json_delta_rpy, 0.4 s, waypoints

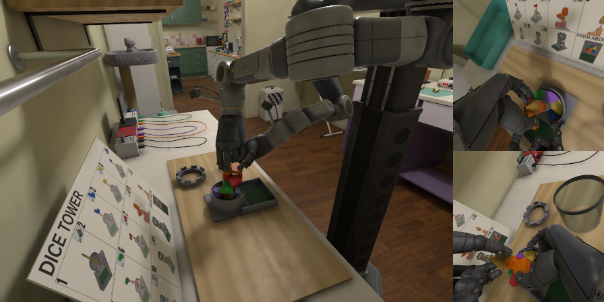R 422 -25 128, 78 47 -42, 33 -87 -36, 35, tips 17 12 124, 15 81 126, 6 43 74, -10 40 66, -21 39 59. L 452 1 167, -12 -23 -97, -44 -86 26, 31, tips 15 -23 124, 24 -70 125, 7 -70 125, -10 -41 66, -22 -39 60. Base. Camera 628 560 502, -27 -85 -46, -95 32 -4

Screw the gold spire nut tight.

{"right": {"position": {"x": 0.0, "y": -1.7, "z": -7.9}, "rotation": {"roll": -1.2, "pitch": 0.6, "yaw": -0.2}, "grip": 0.21, "thumb": {"thumb_x": -14.0, "thumb_y": 12.0, "thumb_z": -1.0}, "middle": {"middle_x": 0.0, "middle_y": 0.0, "middle_z": 0.1}, "ring": {"ring_x": 0.0, "ring_y": 0.0, "ring_z": -0.1}, "little": {"little_x": 0.3, "little_y": 0.1, "little_z": -0.9}}, "left": {"position": {"x": 1.6, "y": 0.4, "z": -0.5}, "rotation": {"roll": 0.0, "pitch": 0.1, "yaw": -0.2}, "grip": 0.22, "thumb": {"thumb_x": 0.5, "thumb_y": -4.3, "thumb_z": 0.0}, "index": {"index_x": 0.0, "index_y": 5.3, "index_z": 0.0}, "middle": {"middle_x": 0.0, "middle_y": 6.5, "middle_z": 0.0}, "ring": {"ring_x": -0.1, "ring_y": -0.1, "ring_z": -0.2}, "little": {"little_x": 0.3, "little_y": 0.0, "little_z": 0.1}}}
